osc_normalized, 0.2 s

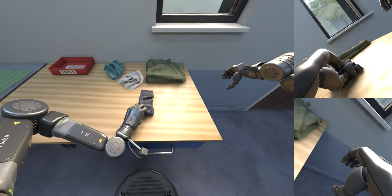R 562 -459 923, 17 -3 -98, 97 -17 18, 63, tips 15 8 124, 21 86 125, 4 86 125, -12 86 122, -28 88 110. L 444 0 822, 67 -32 -67, -60 30 -74, 1, tips 18 -45 121, 23 -62 126, 4 -60 126, -13 -55 122, -27 -55 109. Base. Head -2 39. Camera 156 -5 1266, 66 -3 -75, -4 -100 0

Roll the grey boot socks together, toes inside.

[0.000, 0.000, 0.000, 0.000, 0.000, 0.000, -0.31, 0.000, 0.000, 0.000, 0.000, 0.000, 0.000, 0.000, 0.000, 0.000, 0.000, 0.000, 0.000, 0.000, 0.000, 0.000, 0.001, -0.001, 0.034, 0.076, 0.157, 0.000, 1.00, 0.000, 0.000, 0.000, 0.000, 0.000, 0.000, 0.000, 0.000, 0.000, 0.000, 0.000, 0.000, 0.000, 0.000, 0.000, 0.000, 0.000, 0.000, 0.000, 0.000]
